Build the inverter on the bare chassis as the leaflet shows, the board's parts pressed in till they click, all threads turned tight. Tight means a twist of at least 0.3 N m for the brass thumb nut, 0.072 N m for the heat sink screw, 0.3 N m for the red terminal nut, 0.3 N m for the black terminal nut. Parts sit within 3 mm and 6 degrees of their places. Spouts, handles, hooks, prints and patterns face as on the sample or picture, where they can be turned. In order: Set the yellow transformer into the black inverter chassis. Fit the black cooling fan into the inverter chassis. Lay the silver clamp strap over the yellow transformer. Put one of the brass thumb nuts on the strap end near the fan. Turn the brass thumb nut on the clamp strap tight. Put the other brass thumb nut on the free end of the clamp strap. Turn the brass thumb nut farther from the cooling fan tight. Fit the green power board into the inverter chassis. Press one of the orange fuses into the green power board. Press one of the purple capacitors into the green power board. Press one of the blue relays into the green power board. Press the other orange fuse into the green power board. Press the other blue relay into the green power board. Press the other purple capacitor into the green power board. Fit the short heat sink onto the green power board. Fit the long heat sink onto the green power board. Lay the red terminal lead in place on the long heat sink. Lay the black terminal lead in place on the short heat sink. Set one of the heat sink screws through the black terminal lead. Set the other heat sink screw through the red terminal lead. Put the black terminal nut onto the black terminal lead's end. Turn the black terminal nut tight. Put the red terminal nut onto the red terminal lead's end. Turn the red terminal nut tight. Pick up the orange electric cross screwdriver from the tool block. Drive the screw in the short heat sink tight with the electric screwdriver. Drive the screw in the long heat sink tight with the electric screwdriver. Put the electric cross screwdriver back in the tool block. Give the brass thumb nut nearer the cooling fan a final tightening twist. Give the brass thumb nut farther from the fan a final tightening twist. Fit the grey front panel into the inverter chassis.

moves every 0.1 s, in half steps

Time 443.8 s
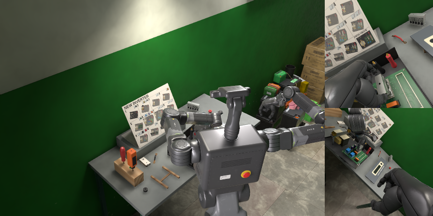C535 R657772625500600500417500556022t515521624i515573626m507543574r490540566l479540559e710735545 L562819633507599509582499443031t515483624i514420625m507455563r490457556l478458551e508750587

L496506498t500501500i500499500
hold
L496504498t500501500i500498500
Lt500501500i500498500
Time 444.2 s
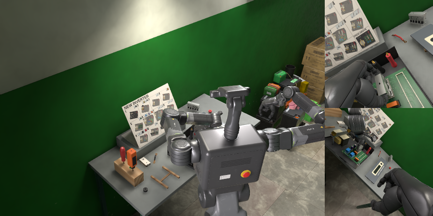C535 R657772626500600500417500556022t515521624i515573626m507543574r490540566l479540559e710735545 L562819633507599508582499443035t515486624i514417625m507455563r490457556l478458551e508750587

L499496498t500505500i500494500m500500502r500501501l500501501
L499496498t500510500i500493501m500501506r500501502l500502504
Lt500507500i500496501m500500506r500502506l500501503
Lt500503500i500501500m500500506r500501504l501501505
